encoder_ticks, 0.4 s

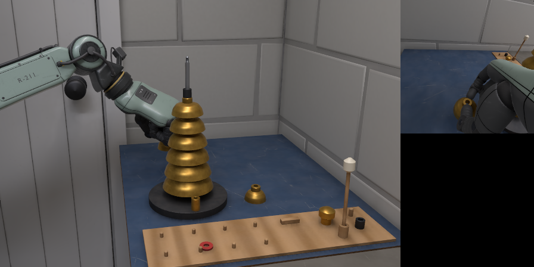R joints -20 -2 108 -19 -67 65, 587 146 78, 24 34 -91, 82 -57 0, 3, tips 23 41 128, 24 73 130, 8 52 78, -13 49 70. Torso joints 771. Base. Camera 410 -749 400, 26 91 -32, 96 -27 0
1821,2025,3280,1830,1288,2783,3,23,41,128,24,73,130,8,52,78,-13,49,70,771,0,0,2048

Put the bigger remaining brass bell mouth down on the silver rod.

1862,2047,3445,1874,1119,2688,0,24,50,124,26,64,126,8,55,76,-13,52,67,771,0,0,2048
